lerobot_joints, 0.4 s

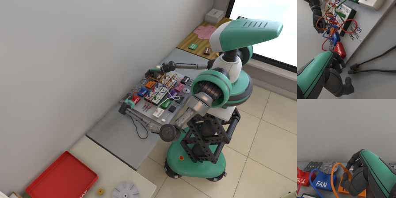R joints 24 23 -39 93 33 -34 58, 542 13 892, 11 75 -65, 99 -10 6, 2, tips 18 34 107, 18 57 108, 6 45 63, -10 43 55, -22 43 50. L joints 20 50 -19 82 90 -63 -101, 509 323 848, 43 2 -90, -3 100 0, 17, tips 17 -25 107, 17 -69 108, 6 -44 75, -10 -40 66, -21 -39 60. Torso joints 323. Base. Camera -98 951 1942, 37 -55 -75, -83 -56 0
{"right_j1.pos": 24.0, "right_j2.pos": 23.4, "right_j3.pos": -39.2, "right_j4.pos": 93.3, "right_j5.pos": 32.9, "right_j6.pos": -34.0, "right_j7.pos": 57.9, "right_grip.pos": 2, "right_thumb_x.pos": 18.0, "right_thumb_y.pos": 33.5, "right_thumb_z.pos": 106.8, "right_index_x.pos": 18.4, "right_index_y.pos": 56.9, "right_index_z.pos": 107.8, "right_middle_x.pos": 6.4, "right_middle_y.pos": 44.9, "right_middle_z.pos": 62.6, "right_ring_x.pos": -10.0, "right_ring_y.pos": 43.5, "right_ring_z.pos": 55.4, "right_little_x.pos": -22.1, "right_little_y.pos": 42.5, "right_little_z.pos": 50.2, "left_j1.pos": 20.0, "left_j2.pos": 49.8, "left_j3.pos": -19.5, "left_j4.pos": 82.4, "left_j5.pos": 89.8, "left_j6.pos": -62.6, "left_j7.pos": -100.9, "left_grip.pos": 18, "left_thumb_x.pos": 17.1, "left_thumb_y.pos": -24.6, "left_thumb_z.pos": 106.7, "left_index_x.pos": 16.9, "left_index_y.pos": -69.4, "left_index_z.pos": 107.7, "left_middle_x.pos": 6.2, "left_middle_y.pos": -43.7, "left_middle_z.pos": 74.6, "left_ring_x.pos": -9.6, "left_ring_y.pos": -39.9, "left_ring_z.pos": 66.1, "left_little_x.pos": -20.9, "left_little_y.pos": -39.0, "left_little_z.pos": 59.7, "t1.pos": 322.8, "forward.pos": 0.0, "left.pos": 0.0, "turn_left.pos": 0.0}

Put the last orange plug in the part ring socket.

{"right_j1.pos": 24.1, "right_j2.pos": 24.1, "right_j3.pos": -40.1, "right_j4.pos": 93.1, "right_j5.pos": 32.8, "right_j6.pos": -33.0, "right_j7.pos": 58.8, "right_grip.pos": 0, "right_thumb_x.pos": 18.7, "right_thumb_y.pos": 40.9, "right_thumb_z.pos": 102.8, "right_index_x.pos": 19.5, "right_index_y.pos": 49.8, "right_index_z.pos": 104.5, "right_middle_x.pos": 6.4, "right_middle_y.pos": 44.8, "right_middle_z.pos": 63.1, "right_ring_x.pos": -10.1, "right_ring_y.pos": 43.6, "right_ring_z.pos": 55.3, "right_little_x.pos": -21.5, "right_little_y.pos": 42.1, "right_little_z.pos": 50.6, "left_j1.pos": 20.0, "left_j2.pos": 49.8, "left_j3.pos": -19.5, "left_j4.pos": 82.4, "left_j5.pos": 89.7, "left_j6.pos": -62.6, "left_j7.pos": -100.9, "left_grip.pos": 18, "left_thumb_x.pos": 17.1, "left_thumb_y.pos": -24.5, "left_thumb_z.pos": 106.7, "left_index_x.pos": 17.1, "left_index_y.pos": -69.6, "left_index_z.pos": 107.8, "left_middle_x.pos": 6.1, "left_middle_y.pos": -43.9, "left_middle_z.pos": 74.2, "left_ring_x.pos": -9.7, "left_ring_y.pos": -39.7, "left_ring_z.pos": 65.8, "left_little_x.pos": -21.6, "left_little_y.pos": -39.1, "left_little_z.pos": 59.1, "t1.pos": 323.0, "forward.pos": 0.0, "left.pos": 0.0, "turn_left.pos": 0.0}
